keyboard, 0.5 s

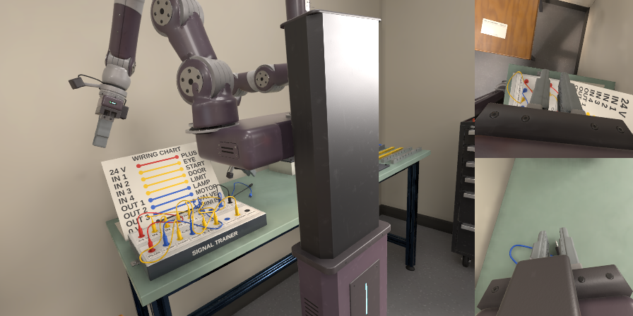R 27 355 1219, 40 72 57, 82 1 -58, 21. L -383 62 679, -35 90 -24, -58 0 82, 18. Base. Camera 1240, -3 22 98, 99 12 0

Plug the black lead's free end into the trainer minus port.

R> a7 f34 s20 i3 q10 l2
